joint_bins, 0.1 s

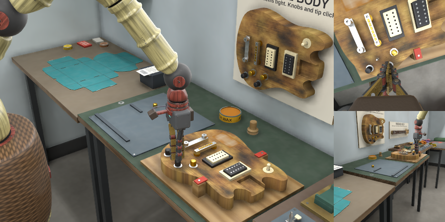R joints 22 37 11 99 -1 34 -14, 581 -225 920, -1 0 -100, -13 -99 0, 0. Torso joints 290. Base. Camera 60 -1233 1695, 38 79 -47, 90 -44 -2

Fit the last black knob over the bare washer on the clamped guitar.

125 124 128 131 128 129 125 77 128 128 128 128
